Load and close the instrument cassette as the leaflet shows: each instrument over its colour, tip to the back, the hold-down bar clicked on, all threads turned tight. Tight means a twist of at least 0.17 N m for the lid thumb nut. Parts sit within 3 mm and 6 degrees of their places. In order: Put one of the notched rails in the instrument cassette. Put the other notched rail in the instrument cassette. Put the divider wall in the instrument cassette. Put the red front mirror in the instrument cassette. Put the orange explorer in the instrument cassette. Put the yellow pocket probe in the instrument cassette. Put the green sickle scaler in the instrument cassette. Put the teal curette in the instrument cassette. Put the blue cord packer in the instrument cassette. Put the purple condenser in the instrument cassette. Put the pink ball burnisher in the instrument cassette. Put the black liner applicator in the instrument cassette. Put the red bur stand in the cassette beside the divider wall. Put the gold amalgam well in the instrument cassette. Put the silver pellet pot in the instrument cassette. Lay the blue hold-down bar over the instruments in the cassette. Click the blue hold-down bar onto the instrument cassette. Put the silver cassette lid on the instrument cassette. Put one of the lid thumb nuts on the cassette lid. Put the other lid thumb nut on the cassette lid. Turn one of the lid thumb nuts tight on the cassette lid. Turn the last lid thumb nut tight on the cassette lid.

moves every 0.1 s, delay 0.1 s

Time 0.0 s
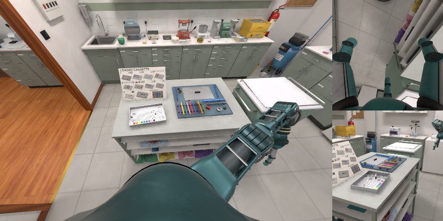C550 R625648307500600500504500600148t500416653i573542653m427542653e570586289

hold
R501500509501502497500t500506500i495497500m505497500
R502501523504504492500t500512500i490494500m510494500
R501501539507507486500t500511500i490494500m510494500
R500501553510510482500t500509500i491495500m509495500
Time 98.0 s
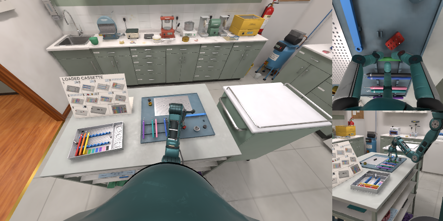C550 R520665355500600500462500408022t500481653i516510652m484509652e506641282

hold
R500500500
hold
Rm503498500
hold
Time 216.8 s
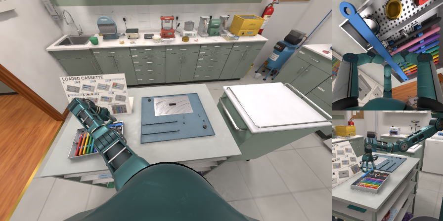C550 R398659344485599493426484435019t500482635i518510637m486508636e445605295

R466498460502499499500
R476498470502499499500
R488499485
R496500496
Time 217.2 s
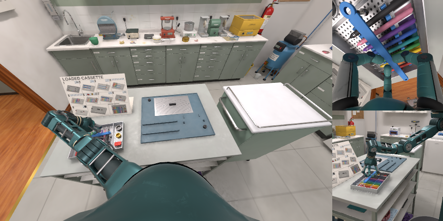C550 R385659329486599497426488434019t500482635i518510637m486508636e436603285

R500500500
hold
hold
R500503501500503500500
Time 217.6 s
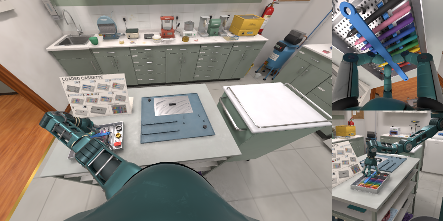C551 R384659329486599497426488434019t500482635i518510637m486508636e436603284

R500505502500505499500
R500505502
R500505501
R501505500
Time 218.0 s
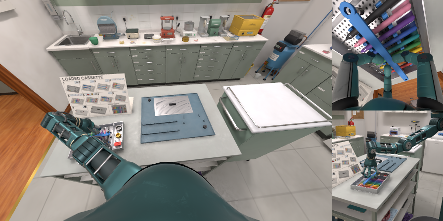C550 R384661329487599497423488437019t500482635i518510637m486508636e435601285

R500504500
R500503500
hold
hold
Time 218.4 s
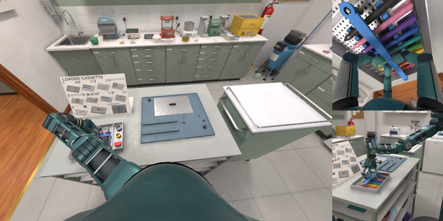C550 R384662329487599497423488437019t500482635i518510637m486508636e435600285

hold
R500505500
R500509500
R500508500
R500506500500500501500
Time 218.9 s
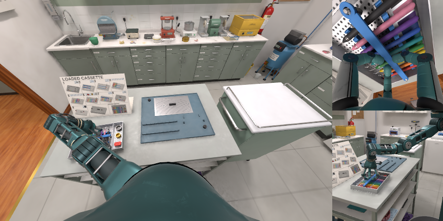C550 R384664329487599497423488437019t500482635i518510637m486508636e434600285

hold
R501501500
hold
hold
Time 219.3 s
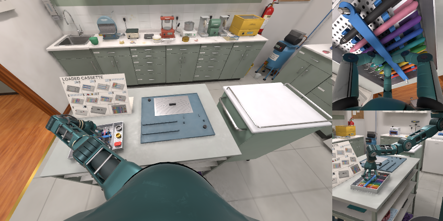C550 R384666329486599497423488437019t500482635i518510637m486508636e435601285

R500500500
Rt500500499i495497497m502499498
Rt500496501i500500499m497502500
Rt500494502i503502500m493504501
Rt500494502i504502500m492504501
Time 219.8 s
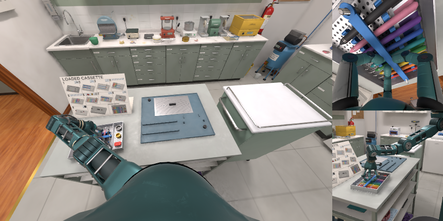C550 R384666329486599497423488437022t500480635i518510636m485509636e435601285

Rt500496501
hold
Rm499500500
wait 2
R500498499t500501500
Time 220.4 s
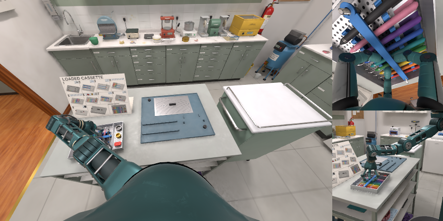C550 R384666329486599497423488437033t500475637i521512637m479512637e435601285

R500493497
R501488496
R501491497
hold
